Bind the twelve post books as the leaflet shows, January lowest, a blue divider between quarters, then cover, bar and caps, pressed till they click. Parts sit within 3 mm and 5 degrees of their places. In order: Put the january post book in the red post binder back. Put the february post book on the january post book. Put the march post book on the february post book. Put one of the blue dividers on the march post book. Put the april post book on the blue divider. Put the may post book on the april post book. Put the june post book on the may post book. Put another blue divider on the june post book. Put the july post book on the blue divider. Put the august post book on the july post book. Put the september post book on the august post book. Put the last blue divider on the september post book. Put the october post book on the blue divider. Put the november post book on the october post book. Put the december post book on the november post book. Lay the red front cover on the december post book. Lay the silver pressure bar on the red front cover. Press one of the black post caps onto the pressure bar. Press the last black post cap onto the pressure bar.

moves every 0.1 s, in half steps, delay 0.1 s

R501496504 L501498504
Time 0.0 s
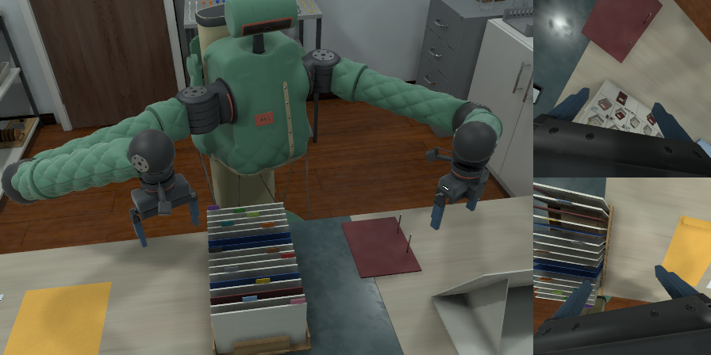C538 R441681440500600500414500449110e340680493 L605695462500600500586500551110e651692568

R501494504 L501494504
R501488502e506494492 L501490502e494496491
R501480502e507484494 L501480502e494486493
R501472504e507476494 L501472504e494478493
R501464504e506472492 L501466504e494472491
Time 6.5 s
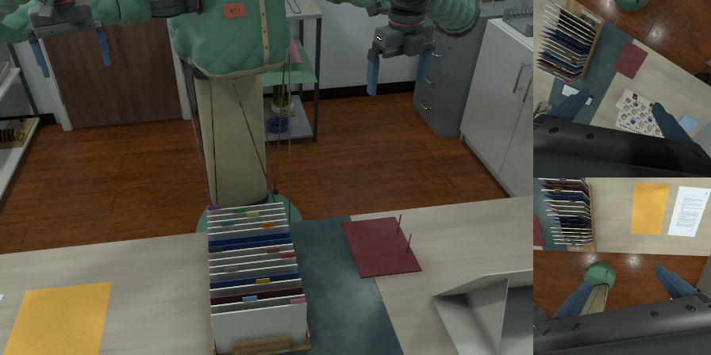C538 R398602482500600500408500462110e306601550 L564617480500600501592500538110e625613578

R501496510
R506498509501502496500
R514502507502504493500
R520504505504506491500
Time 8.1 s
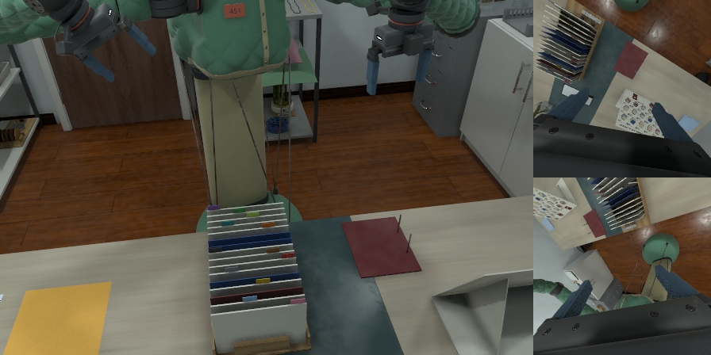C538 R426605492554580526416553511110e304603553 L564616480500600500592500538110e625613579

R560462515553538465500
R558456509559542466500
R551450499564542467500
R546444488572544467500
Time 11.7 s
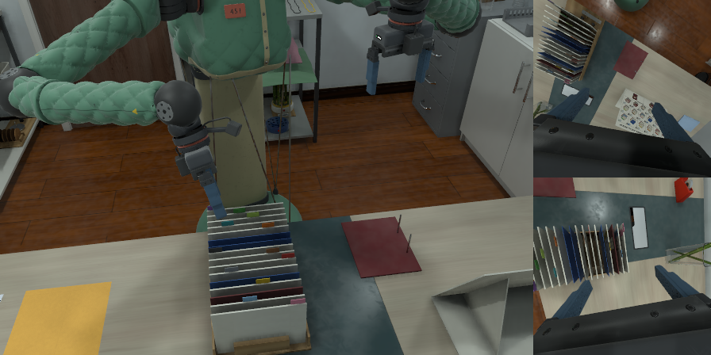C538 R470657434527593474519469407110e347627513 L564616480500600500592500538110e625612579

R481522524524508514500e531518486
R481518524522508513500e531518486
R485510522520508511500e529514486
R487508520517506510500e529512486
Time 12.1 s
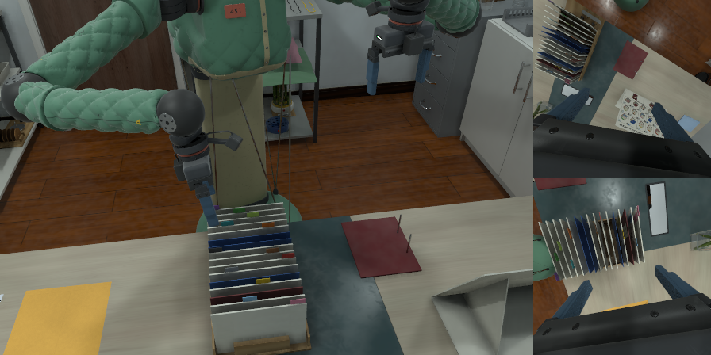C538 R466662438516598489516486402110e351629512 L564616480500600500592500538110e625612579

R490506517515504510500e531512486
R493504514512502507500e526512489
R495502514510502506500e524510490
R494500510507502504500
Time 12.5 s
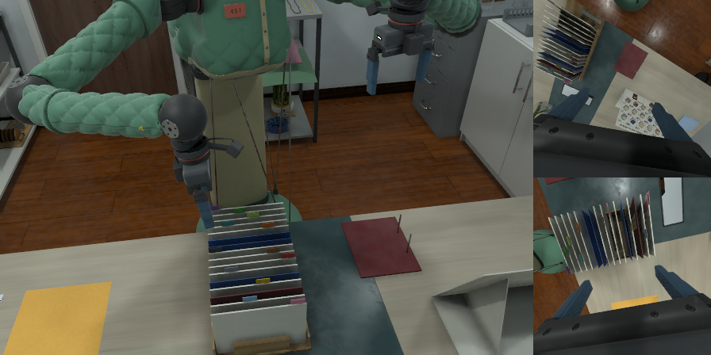C538 R464663441511599499513498401110e353631510 L564616480500600500592500538110e625612579

hold
hold
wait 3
R502494506
hold
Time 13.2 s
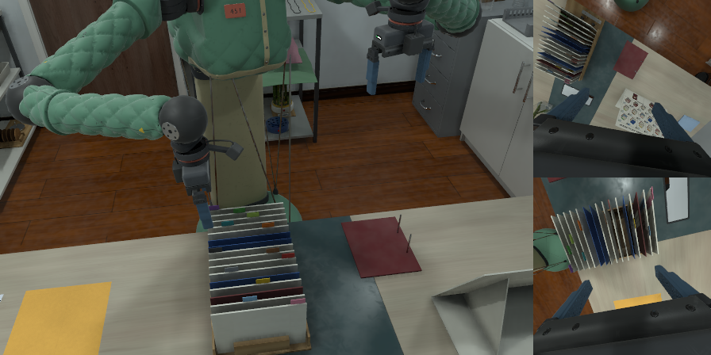C538 R463664442509600501513500401110e354631510 L564616480500600500592500538110e625612579

R502494506
hold
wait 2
R501500504500500500460 L506500507502496501500
R501504504500500500460 L515504509505492503500e500496500
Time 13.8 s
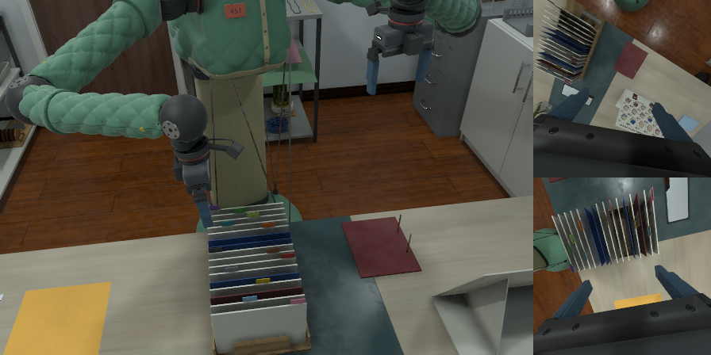C538 R463663442509600501513500401110e353631510 L564616480500600500592500538110e625612579

R501506502500500500460 L528514513510486506500e511486512
R501508502500500500460e515508494 L540524518514480507500e520476520
R501510504500500500460e517512493 L550540524517474510500e526468528
R499514504499500502472e515510494 L559556526520470511500e532462537
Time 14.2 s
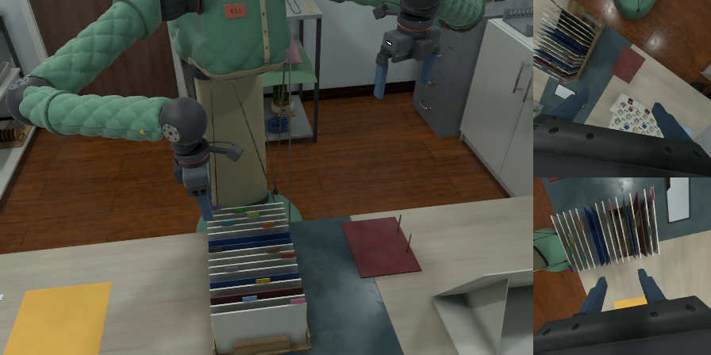C538 R463665442509600501513500401044e353631510 L568620482497600507589500546110e629609582

R499520504e514516496 L565568526521468515500e533462541
R499522502e515512494 L564576524519468516500e528486534
R499526502e514518496 L562582523517468516500e522526527
R498526501 L560588524517470516500e516554521
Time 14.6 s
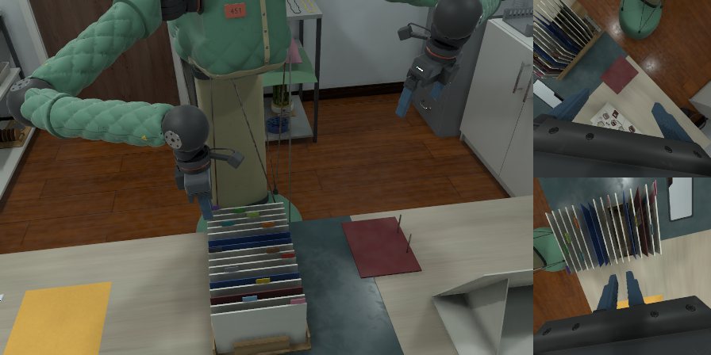C538 R463670442508600501513500401016e353633511 L581634487485597519576500565110e638602593

R499532502 L558592522515470517500e513564519
R499534502 L555596521513470517500e511566520
R499536504 L555596521513470517500e509562520
R501536504 L553596519511472520500
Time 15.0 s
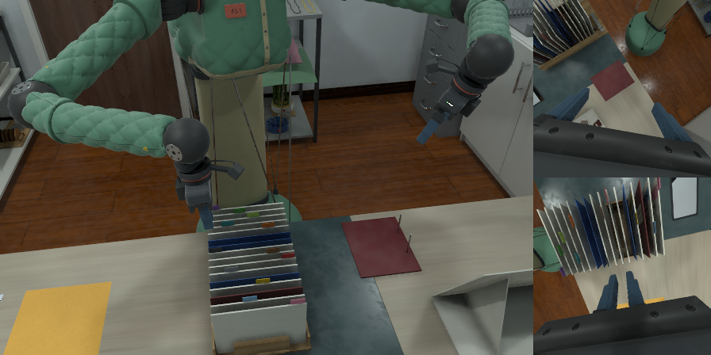C538 R462677442508600501513500401016e352635512 L593653490469592524560500580110e643613601

R501536504500502500500 L548598516511472520500
R501532504 L545598515509472520500
R501530504 L543600514509470520500e497562513
R502524501 L541600514508470521500
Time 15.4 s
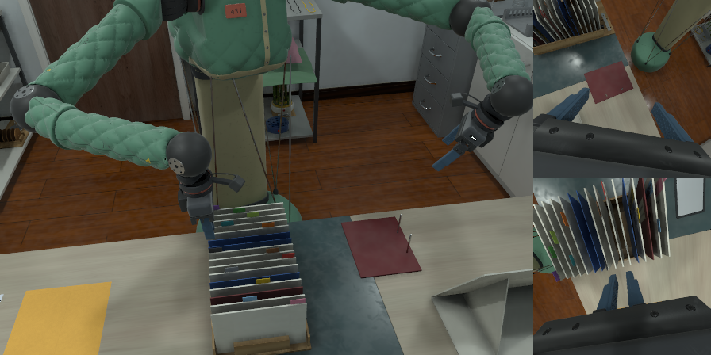C538 R462685442508600501512500401016e352639513 L603673493451584523543500590110e646625608

R501524502 L537598513506470521500
R501524502 L534598512506468521500e487580514
R501520504 L525594508504468524500
R501514502 L518588506502468524500
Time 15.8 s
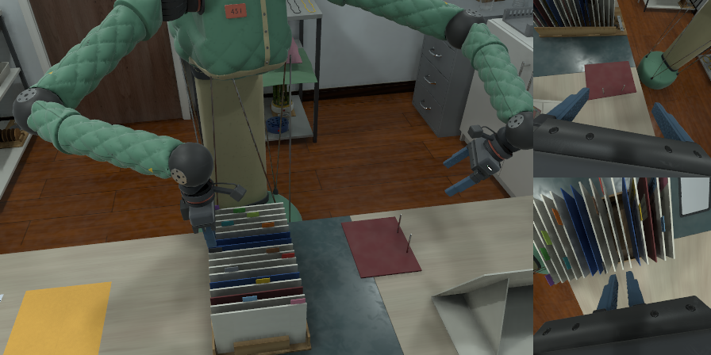C538 R462691442508600501512500401016e353641513 L611694496435574515522500598110e647638615

R501510502 L513578503502468524500
R501510502 L507572502500470523500
R501508502 L500556500499472521500
R499506502 L494540500498476517500
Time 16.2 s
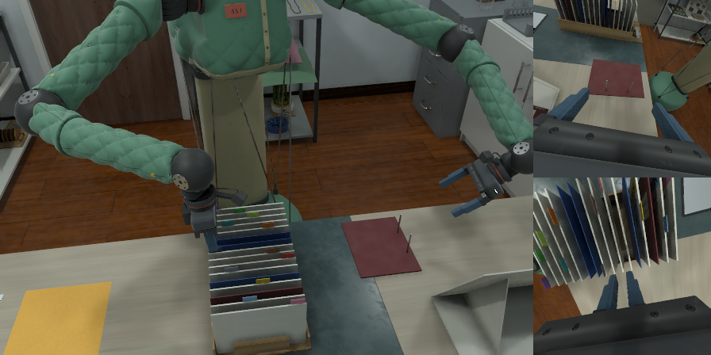C538 R463694442508600501512500401016e353642514 L614712496421562500500500600110e645652621

R499504502 L489530499499484511500
L485526500500492506500
R501502502 L485516498
L489510499
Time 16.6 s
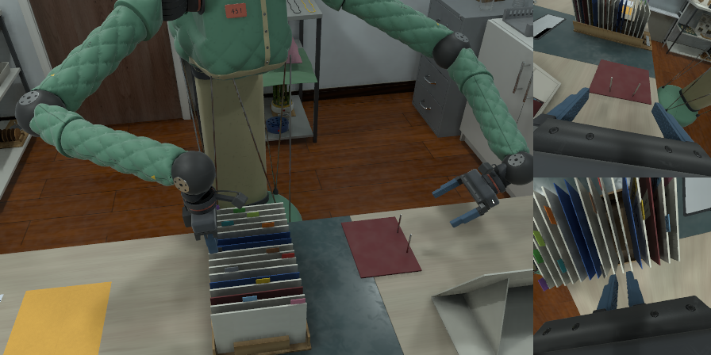C538 R463695442508600501512500401016e353643514 L612719495417554490488500599110e644659624

L494502502
L497498503e489502482
R499496502 Le491498482
hold
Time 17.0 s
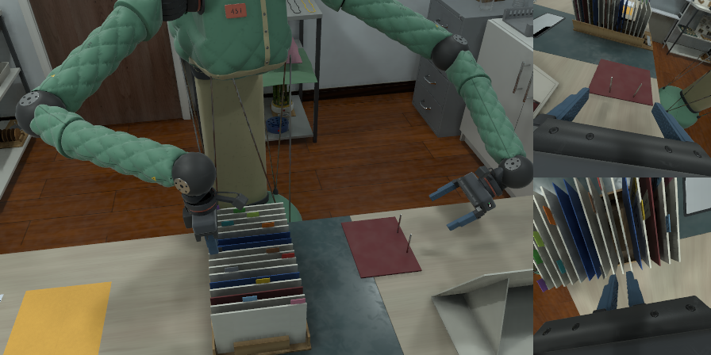C538 R463696442508600501512500401016e353643514 L611721495416554490488500599110e643659624

hold
hold
L499496502
R498498501 L497494505
hold
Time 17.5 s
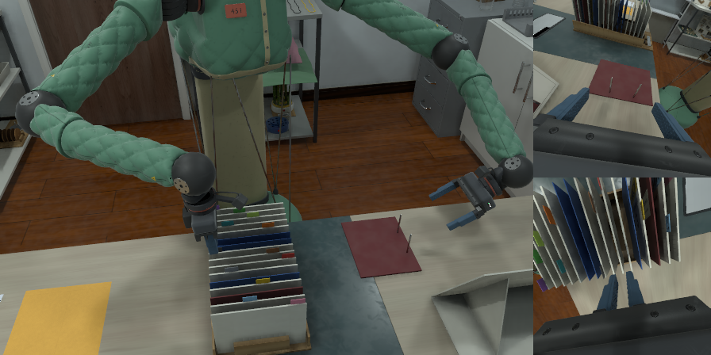C538 R463696442508600501512500401016e353643514 L610721495416554490488500599110e643659624

hold
hold
R499508504500500500496
R499522504
R502542506
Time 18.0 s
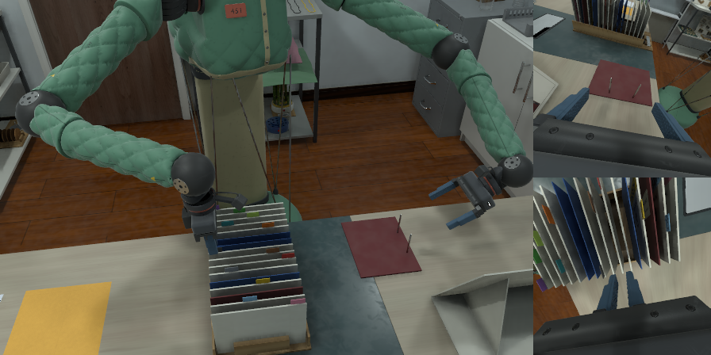C538 R463696442508600501512500401016e353643514 L610721495417554490488500599110e644659624

R503552505499498498500
R503558505
R503554503
R505546503
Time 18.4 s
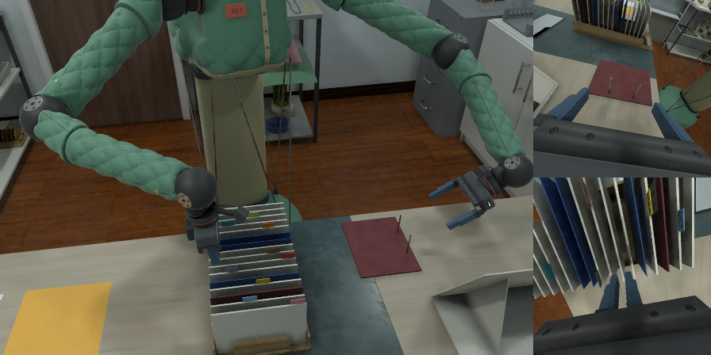C538 R463707443509600501513500401012e354648515 L610721495417554490488500599110e644659624

R503542503e523518494
R503528503
R501514502
R501504502
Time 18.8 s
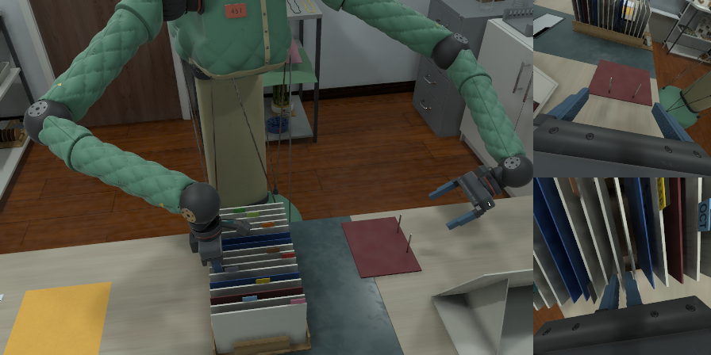C538 R464716443509600501513500401012e355650515 L610721495417554490488500599110e644659624

hold
hold
R499496502500500500488
hold
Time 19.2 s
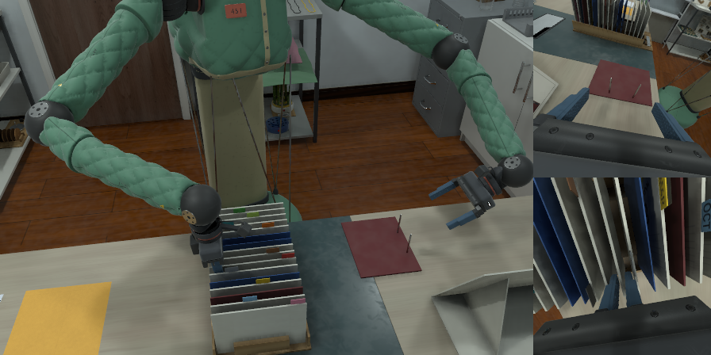C538 R464717443509600501513500401012e355651515 L610721495417554490488500599110e644659624

hold
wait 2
R501486502
R499470502
R499442502
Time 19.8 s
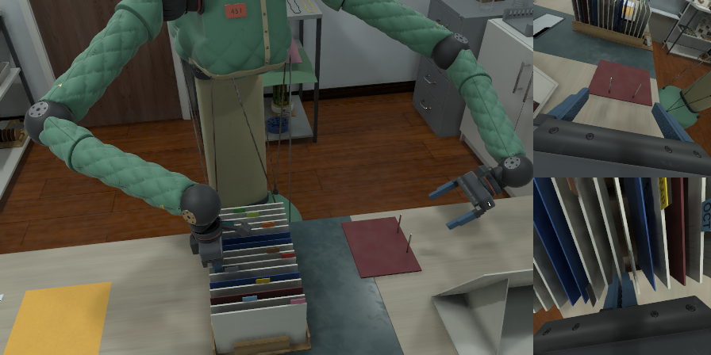C538 R464717443509600501513500401003e355651515 L610721495417554490488500599110e644659624

R499416502
R501394502
R501384502
R501384504e513460480
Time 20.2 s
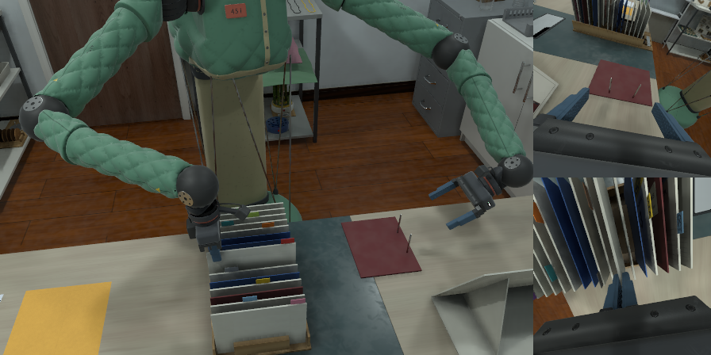C538 R464702443509600501513500401003e354646514 L610721495417554490488500599110e644659624

R502384501 L501498502
R508394506
R521408515503504497500
R544418532507508494500
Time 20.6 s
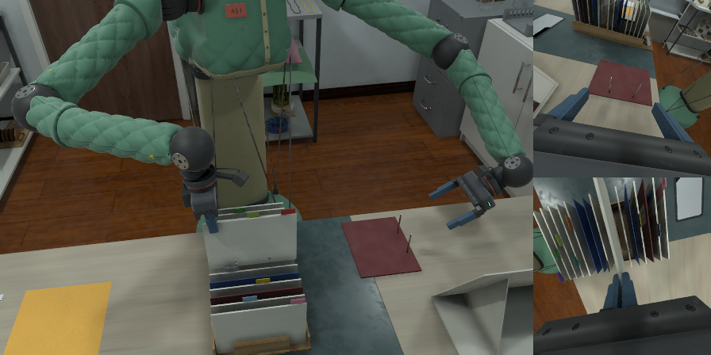C538 R465679443509600501513500401003e354637512 L610721495416554490488500599110e644659624

R566422547512512491500
R582440559517516487500e557502473
R590454565521522484500e554512478
R588470568524524481500e553522482
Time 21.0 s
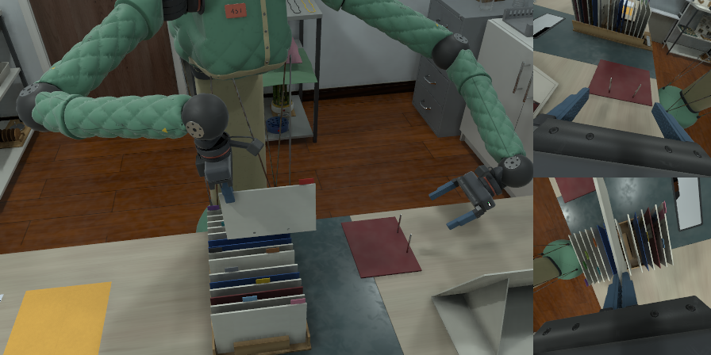C538 R477664452515599508505507400003e360635508 L610721495416554490488500599110e644659624

R581482565525526479500
R574492561525526479500
R570500560525526479500
R564504555524524479500
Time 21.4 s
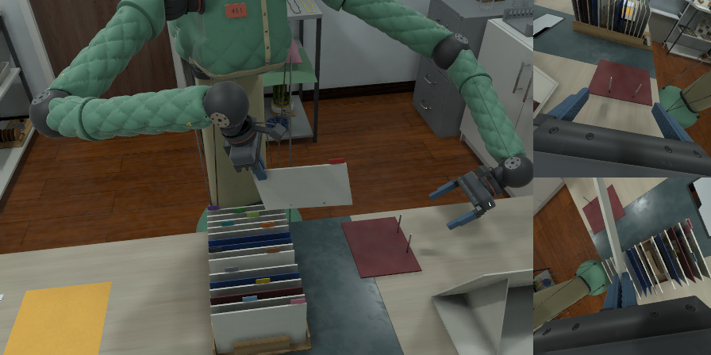C538 R494661465530593520489524404003e366640506 L611721495416554490488500599110e644659624

R560510555524526479500
R555514552524526479500
R553518550525526479500
R552522548525526479500e512552515
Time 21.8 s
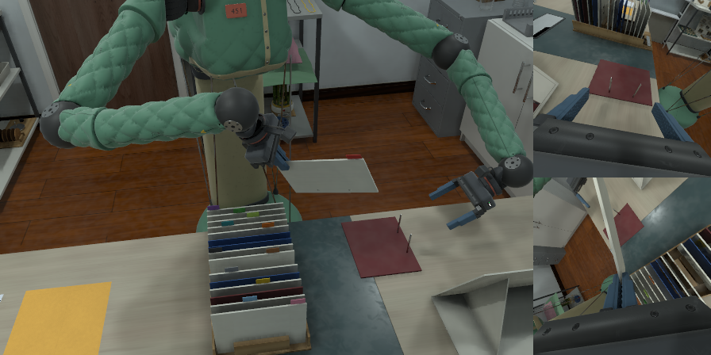C538 R507663475547584528477542412003e369649508 L611721495416554490488500599110e644659624

R547524546524526481500
R545528544524524479500
R545532544525524479500
R542534541525526479500
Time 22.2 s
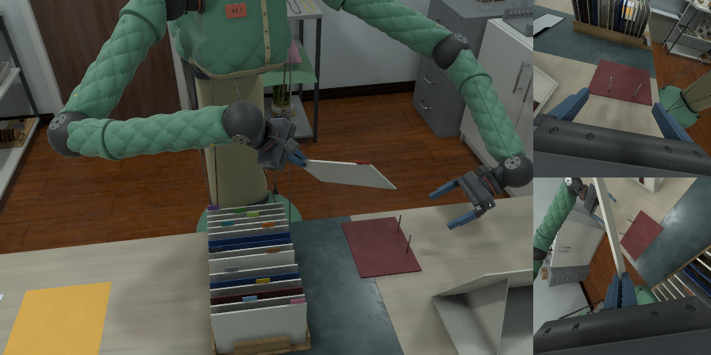C538 R518668485563571532469560427003e369659512 L611721495416554490488500599110e644659624

R539534539524526479500
R535538538524526479500
R535542538524526481500
R535548538524526481500
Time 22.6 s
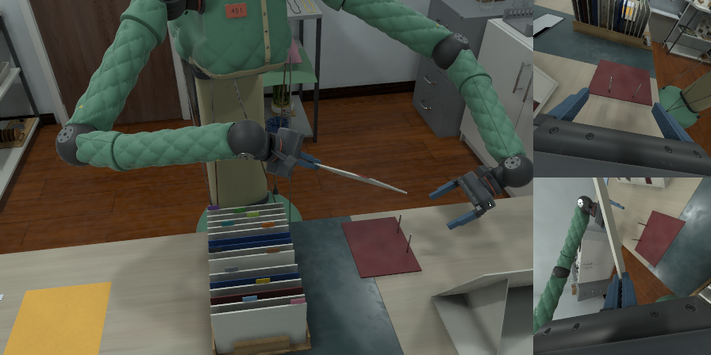C538 R527676493578555530467577445003e368672520 L611721495416554490488500599110e644659624

R534550535524524479500e507564542
R532554535524524479500
R531558533524526479500
R534566535524526479500
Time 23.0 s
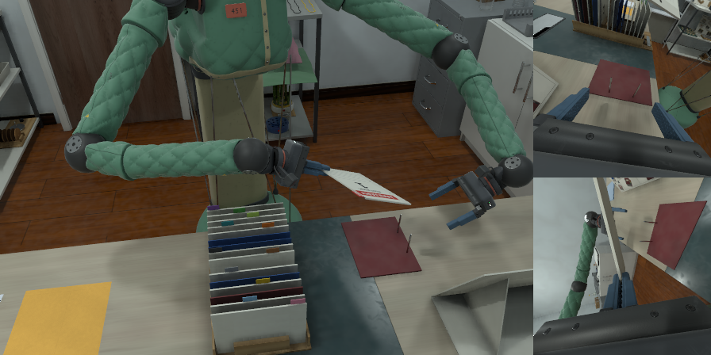C538 R534687500589540523470589465003e367684528 L611721495416554490488500599110e644659624

R536574534524526479500
R540586533524526481500
R542590532523522484500
R543590528517518487500
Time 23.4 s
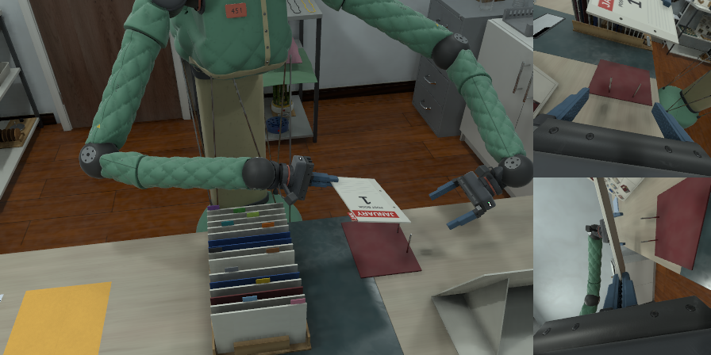C538 R542702506596524512478597486003e369700541 L611721496416554490488500599110e644659624

R541578520510514491500
R535564516507508494500
R530548513e543532524
R520526505499502498500e533518508
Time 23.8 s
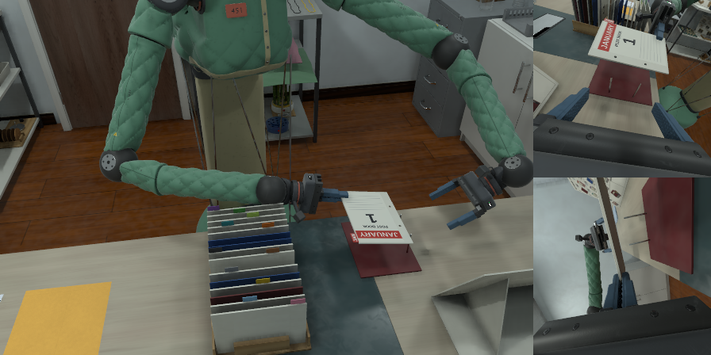C538 R551719511599516504484599498003e378713553 L611721495416554490488500599110e643659624

R511512503
R503502503
hold
hold
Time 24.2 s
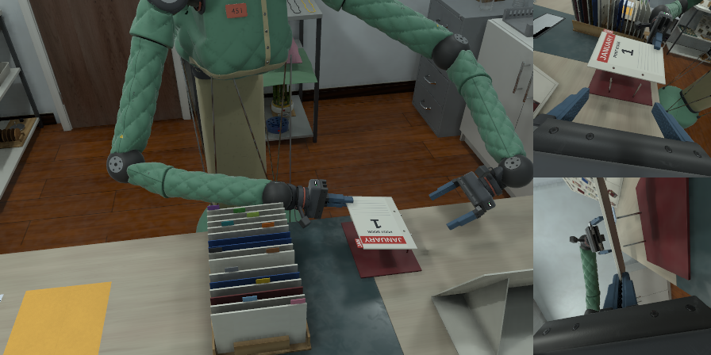C538 R554724511599515503485599498003e381715554 L611721495416554490488500599110e643659624

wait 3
R496496499
hold
hold
R499496502
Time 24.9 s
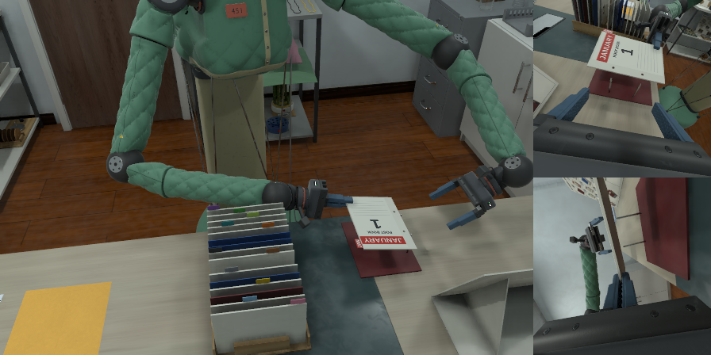C538 R554724511599516503485599498003e381715554 L611721495416554490488500599110e643659624

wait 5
R507496502499500498500
R518496504
R526500505
R524506504
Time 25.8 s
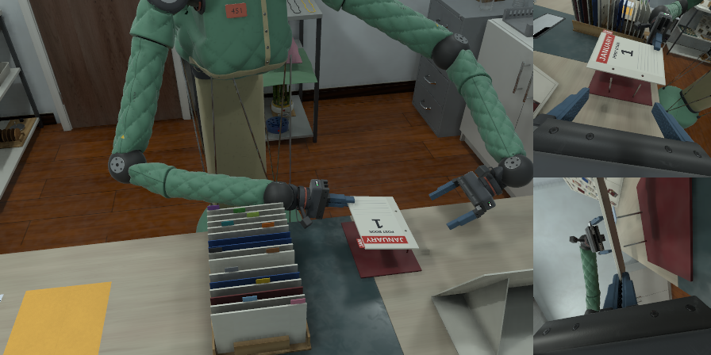C538 R556724512599515503485599498003e383715554 L611721495416554490488500599110e643659624

R516510504
R505512503
R498514501
R496518501498500501500
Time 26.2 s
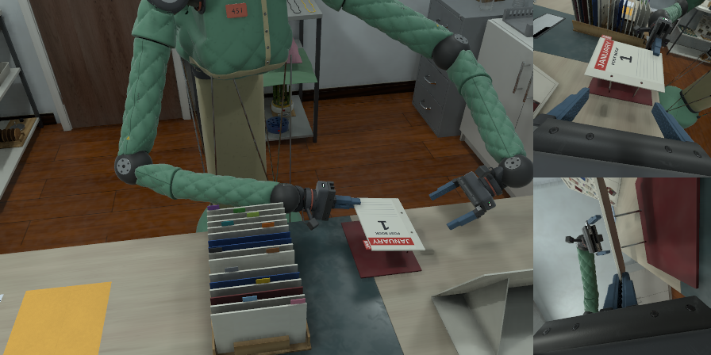C538 R559726512599515503485599498003e386717555 L611721495416554490488500599110e643659624

R499528502499500504500
R501540502498500509500
R502546501499500511500
R501544502499500511500
